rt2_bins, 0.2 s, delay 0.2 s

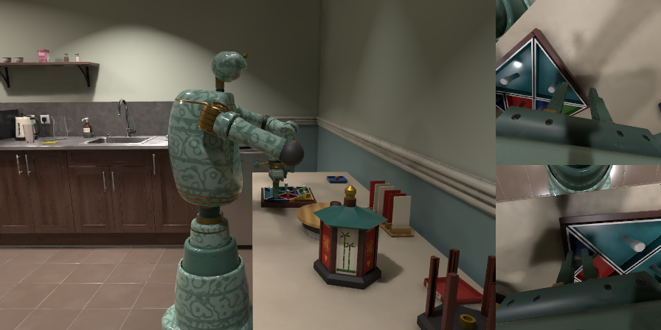R 303 -28 54, -1 0 -100, -14 99 0, 14. L 381 203 110, 0 1 -100, 73 68 0, 40. Base. Camera 217 -1579 509, -2 98 -20, 100 2 -1

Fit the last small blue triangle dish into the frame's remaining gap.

0 128 128 128 128 128 128 255 128 128 128 128 128 128 163 128 128 128
